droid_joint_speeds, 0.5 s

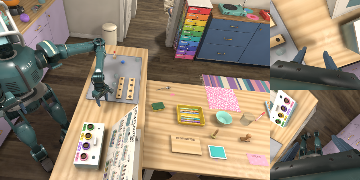R joints 140 39 -109 103 -50 97 -121, 383 -165 378, 0 0 -100, 0 -100 0, 110. L joints 86 72 -93 118 -99 80 49, 410 318 106, 11 0 -99, 5 -100 1, 57. Torso joints 415. Base. Camera 1055 -180 1084, -42 55 -72, 74 66 7

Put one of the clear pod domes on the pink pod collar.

[0.00, 0.00, 0.00, 0.00, 0.00, 0.00, 0.00, 0.00, -0.18, 0.66, -0.03, 0.10, -0.16, -0.29, -0.06, 0.48, 0.000, 0.000, 0.000, 0.000]
